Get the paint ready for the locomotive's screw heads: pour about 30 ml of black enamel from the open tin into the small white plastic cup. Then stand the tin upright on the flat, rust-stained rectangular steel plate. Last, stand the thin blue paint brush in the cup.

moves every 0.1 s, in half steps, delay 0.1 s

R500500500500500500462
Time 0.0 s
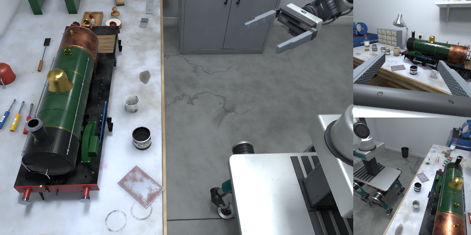C553 R562628420414507449450509586128e650555406

R487508494501500497500
R467524482506500494500
R441542470510500490500
R418558457513500486500
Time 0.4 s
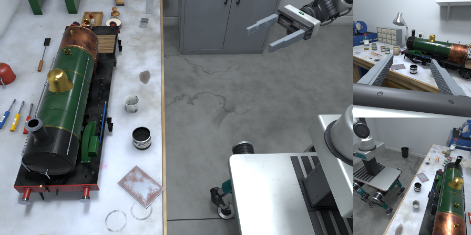C553 R559630418414509450450509586090e649555407

R403566452513500483500
R396572447514500480500e447498519
R394576444516500479500e445502520
R394576444518500478500e440504521
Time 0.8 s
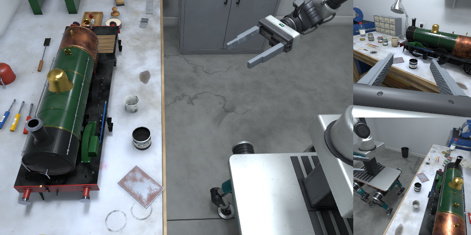C553 R544640411416520450451507587090e642554409

R394576444518500478500
R395576445518500478500
R395576445518500478500
R395576445516500479500
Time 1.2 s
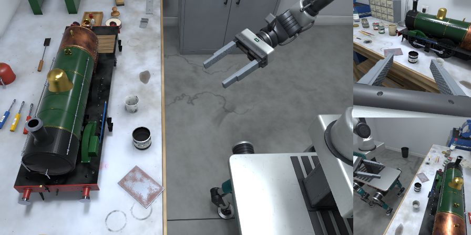C553 R527652402419534452451505587090e632556413

R395576445516500479500
R395576445517500481500
R395578445517500481500e413542529
R396580447517502481500e411552530
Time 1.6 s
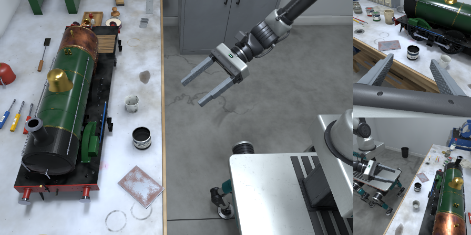C553 R510664394423546455451503587090e619560418

R401580449513502483500e415564533
R406580450513502486500
R418578455508500491500
R432572463506500494500
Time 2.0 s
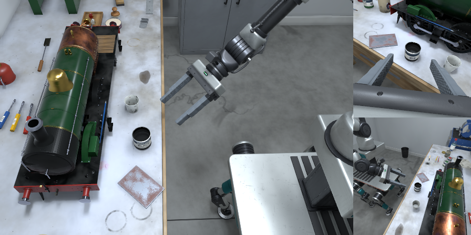C553 R495676386427555459451501587090e605569423

R453554474502500496500
R473532485
hold
hold
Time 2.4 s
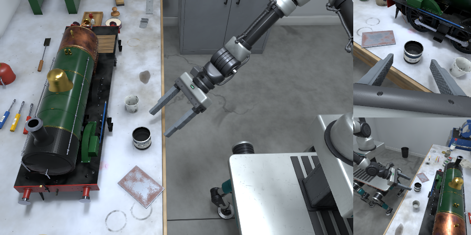C553 R487685382429558460451500587090e598581428

hold
hold
R490504503500490500500
R480508502500480500500
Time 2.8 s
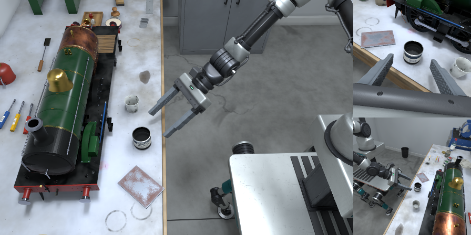C553 R487685382429558460451500587090e597582428

R459524489502472499500
R445540472502472499500
R435554459502480499500
R432562449
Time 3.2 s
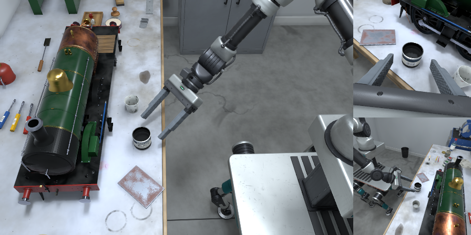C553 R481689380435558451440500580090e584578421

R440556452
R451546459
R467528475500500500500
hold
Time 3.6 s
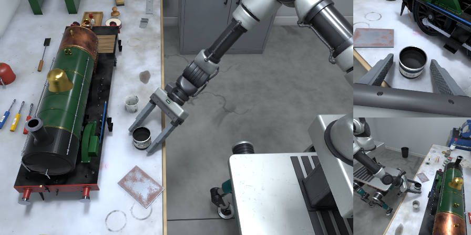C553 R471697373437558449437500578090e572587419

R494506497
hold
hold
R500500500500500500462
hold
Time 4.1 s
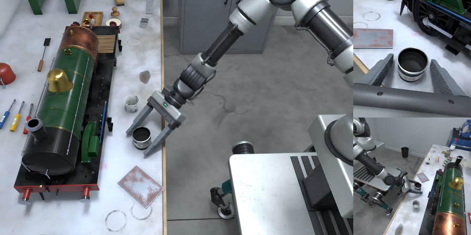C553 R470698372437558449437500578090e570590419

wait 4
R500500500500500500493
hold
R500500500500500500504
hold
hold
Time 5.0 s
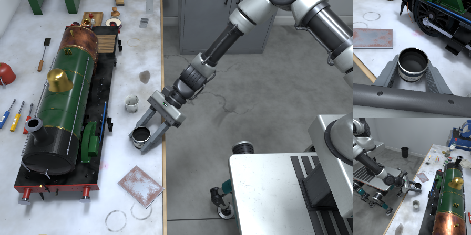C553 R470698372437558449437500578057e570590419

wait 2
R503474505500502500500
R507446512502504499500
R511418535504512495500
R514408561507518489500
R515422593511524482500
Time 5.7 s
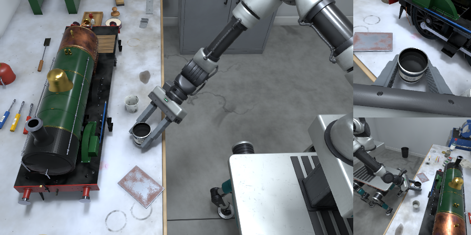C553 R471692374436559451439500579057e573583418

R515442618515526478500
R514466635518526471500
R514480644519524468500
R514490640519522466500
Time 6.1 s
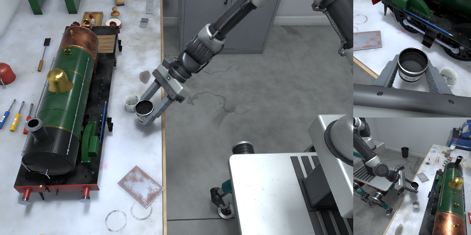C553 R473682390437569463450500586057e574566408

R515498630519520466500
R513502610517516469500
R512506588515512473500
R508504558
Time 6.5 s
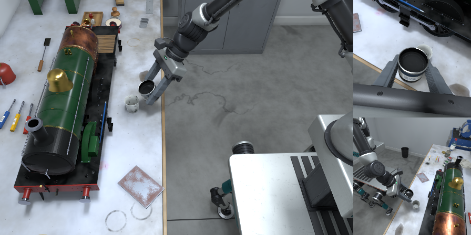C553 R476682411448582476459500591057e567561396

hold
hold
hold
hold
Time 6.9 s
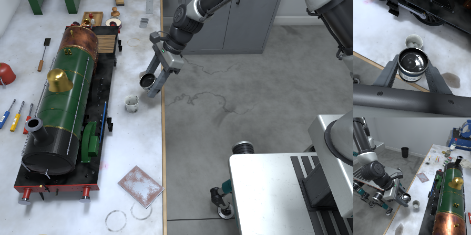C553 R477682418453586481462500593057e563562393

hold
hold
hold
hold
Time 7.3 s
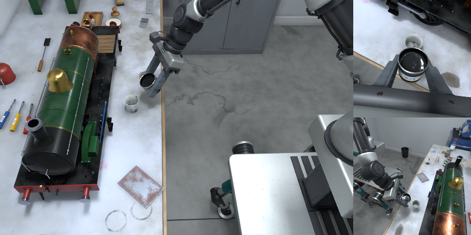C553 R477682418453586481462500593057e563562393

hold
hold
R500500500
hold
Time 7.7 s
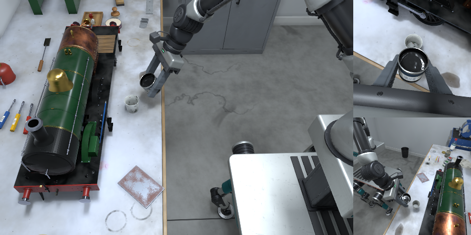C553 R477682418453586481462500593057e563562393

hold
hold
hold
hold
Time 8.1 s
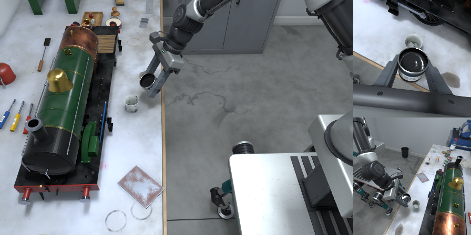C553 R477682418453586481462500593057e563562393

hold
hold
hold
hold
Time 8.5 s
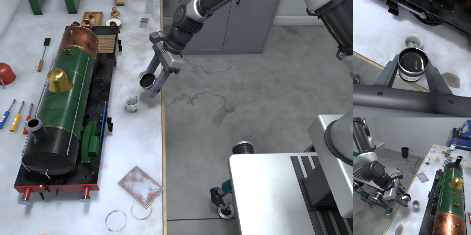C553 R477682418453586481462500593057e563562393

hold
hold
hold
hold
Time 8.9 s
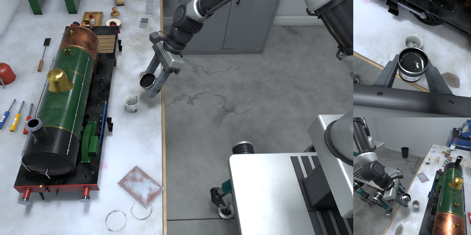C553 R477682418453586481462500593057e563562393

hold
hold
hold
hold
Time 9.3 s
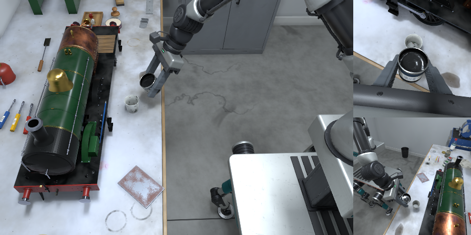C553 R477682418453586481462500593057e563562393

hold
hold
hold
hold
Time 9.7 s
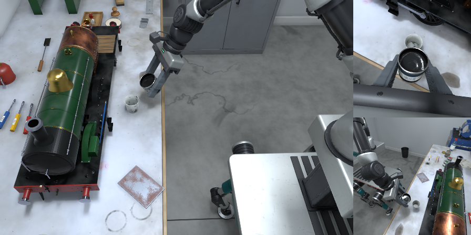C553 R477682418453586481462500593057e563562393

hold
hold
hold
hold
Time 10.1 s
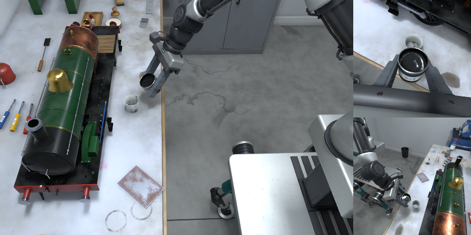C553 R477682418453586481462500593057e563562393

hold
hold
hold
hold
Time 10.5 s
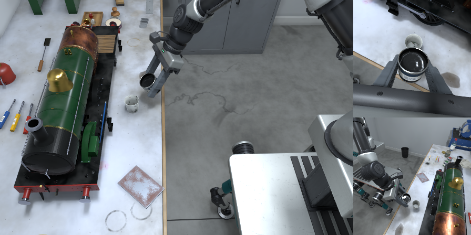C553 R477682418453586481462500593057e563562393

hold
hold
hold
hold
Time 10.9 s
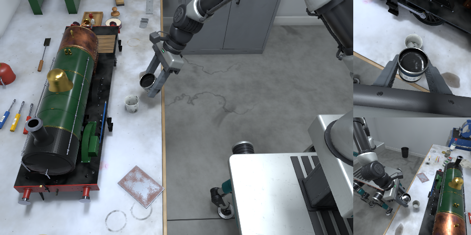C553 R477682418453586481462500593057e563562393

hold
hold
hold
hold
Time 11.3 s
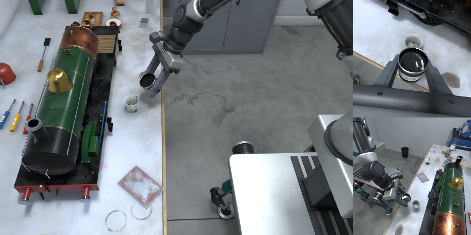C553 R477682418453586481462500593057e563562393

hold
hold
hold
hold
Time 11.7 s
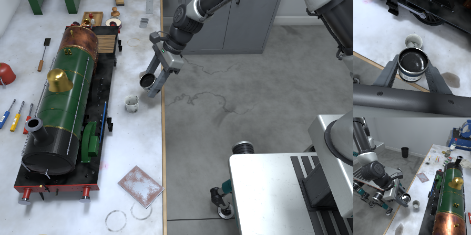C553 R477682418453586481462500593057e563562393

hold
R490510494505500485500
R477520488511500471500
R465526483517500458500
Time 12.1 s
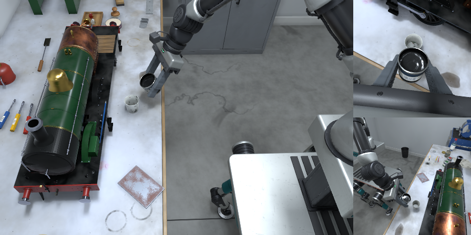C553 R477682418454587482462500593057e562562392

R463526484520500454500
R474520492522500457500
R488514495519500461500
R499510498518500467500
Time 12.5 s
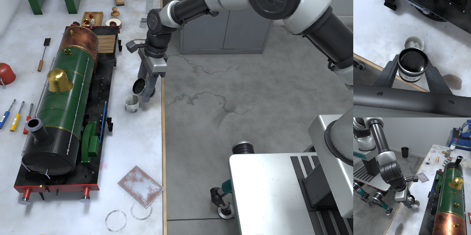C553 R471687415476596489462501592057e548570380

R504506502516500468500
R505504501516500468500
R504502502513500467500
R505500501513500467500
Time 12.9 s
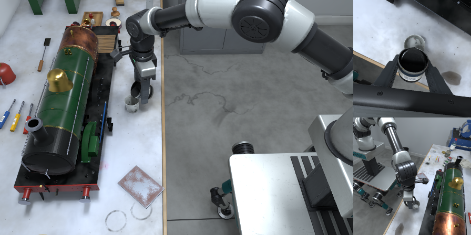C553 R471688415494600498462500592057e541578372

R504500502514500469500
R503498501513500474500
R502498499510500481500
hold
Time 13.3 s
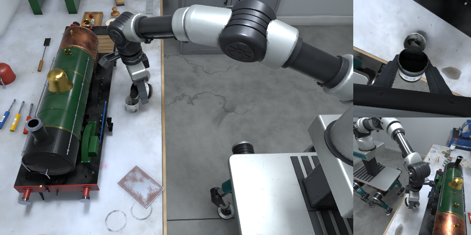C553 R472688416511599505462500592057e536589370

R502500499
hold
hold
hold
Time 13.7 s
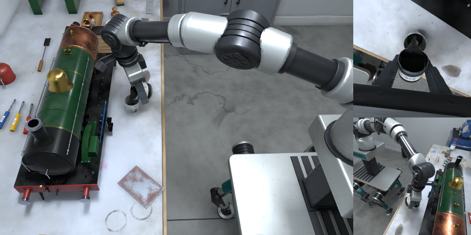C553 R472688416516599507462499592057e535592370

hold
hold
hold
hold
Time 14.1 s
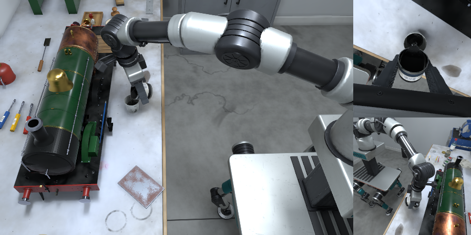C553 R472688416516599507462499592057e535592370

R498500501498500501500
R497500499492500514500
R497500499486500529500
R495498499483500542500
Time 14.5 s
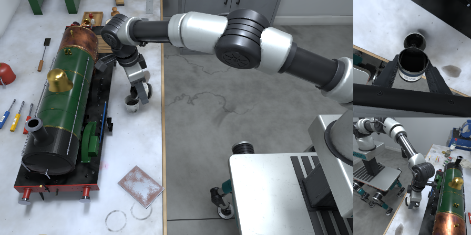C553 R472688416514599506462500592057e535592370

R494494497481500548500
R491490496480500549500
R490486494480500549500
R487480494480500549500
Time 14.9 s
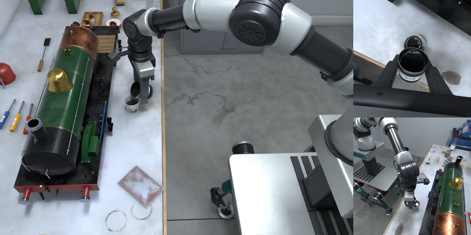C553 R471688415491600496462500592057e542577373

R482476492480500549500
R479480491480500549500
R479490491480500549500
R479496491478500550500
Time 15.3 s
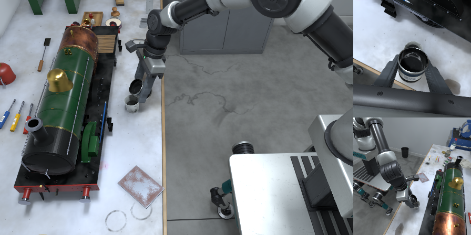C553 R468685414465593486462500592057e551568383

R483498494479500547500e576516615
R486498496485500534500e559518591
Re539514556
R495496499496500509500
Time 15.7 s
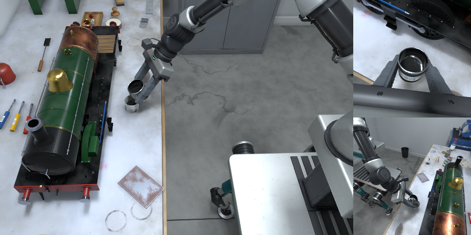C553 R466685413444579476462500592057e562568399

hold
hold
hold
hold
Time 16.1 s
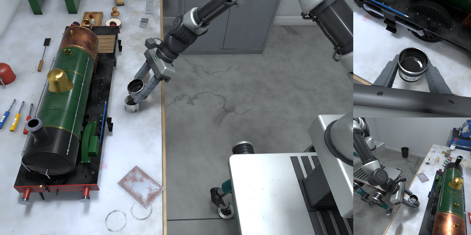C553 R465685413441577475462500592057e565569402

hold
hold
hold
hold
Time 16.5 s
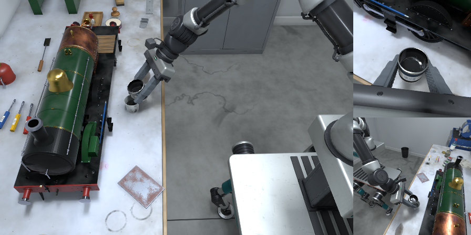C553 R465685413441577475462500592057e565570403

hold
hold
hold
hold
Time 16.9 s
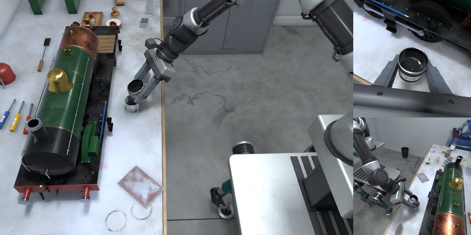C553 R465685413441577475462500592057e565570402

hold
hold
hold
hold
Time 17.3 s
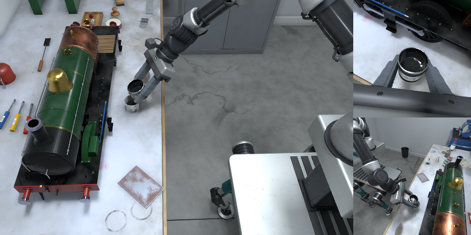C553 R465685413441577475462500592057e565570402

hold
hold
hold
hold
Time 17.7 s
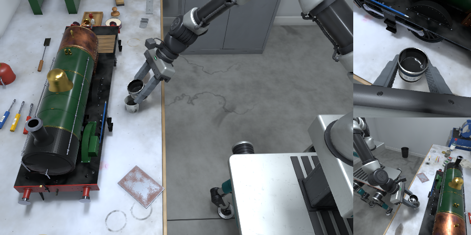C553 R465685413441577475462500592057e565570402

hold
hold
hold
hold
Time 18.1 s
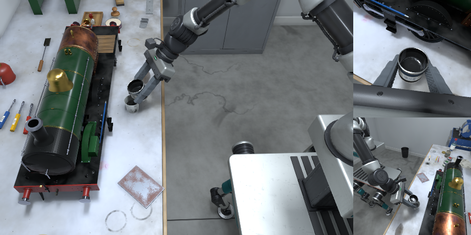C553 R465685413441577475462500592057e565570402

hold
hold
hold
hold
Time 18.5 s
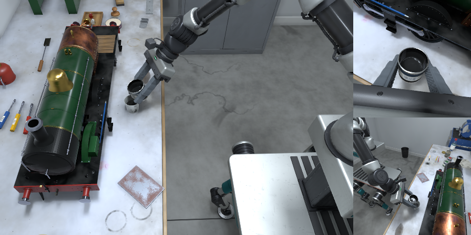C553 R465685413441577475462500592057e565570402

R502494471499498505500
R503488438495494512500
R505484400492490518500
R507486376490486522500
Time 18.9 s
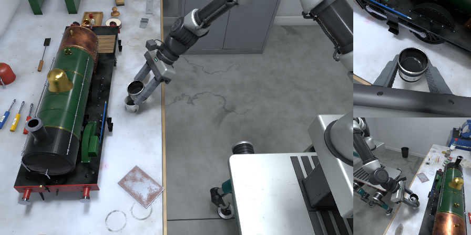C553 R465684409439575474461500592057e566569403

R508492359490484522500
R512498352489482520500
R512500350489482518500
R514504349490482515500
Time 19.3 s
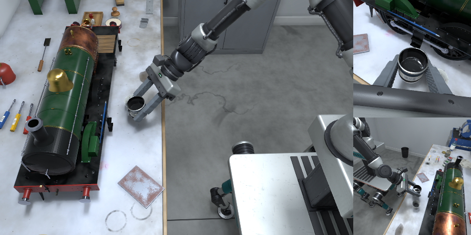C553 R466683389434566466454500589057e573571411

R515504346493482511500
R516504348493482508500
R516504348494482506500
R518506351496482505500
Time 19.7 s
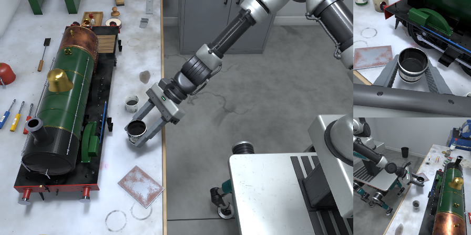C553 R468684365433560457446500584057e579586423

R517516361498484504500
R514528376499486503500
R511540403
R509546428
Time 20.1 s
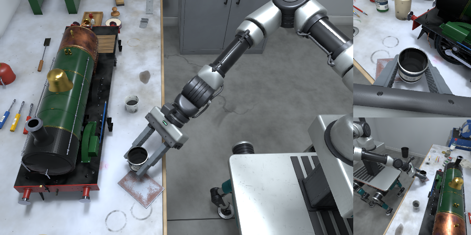C553 R470687343436559450438500579057e579608428

R504536456
R503522477
hold
hold
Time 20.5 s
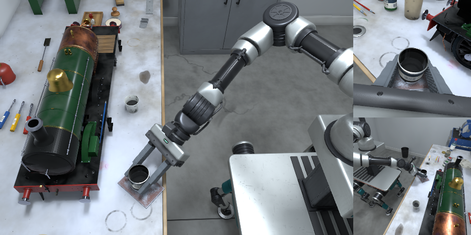C553 R471692334437558449437500578057e577622427

hold
hold
hold
hold
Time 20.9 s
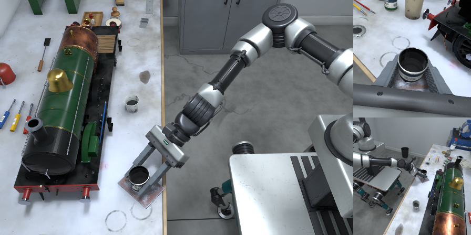C553 R471693333437558449437500578057e577622427

hold
hold
hold
R500502500
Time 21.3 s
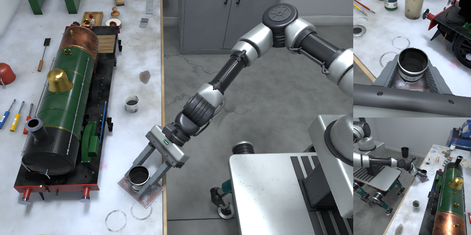C553 R471693333437558449437500578057e577622427

R500512500
R500522500
R500526500
R500524500498500501500
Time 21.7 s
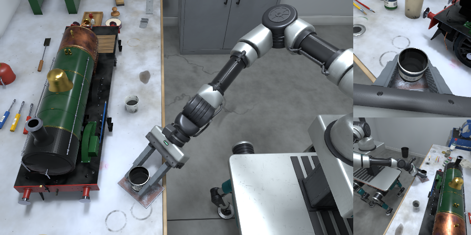C553 R471694333437558449437500578057e577623427

R500516500
R500510500500500500528
R500504500
hold
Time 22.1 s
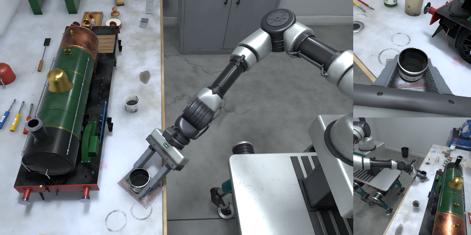C553 R471697334437558448437500578058e577626427

hold
hold
hold
hold
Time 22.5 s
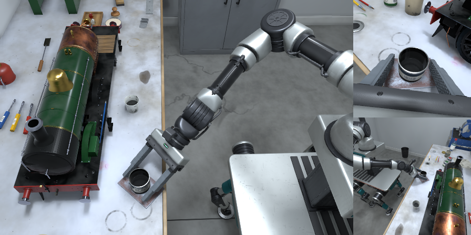C553 R471698333437558449437500578085e577626427

hold
hold
hold
hold
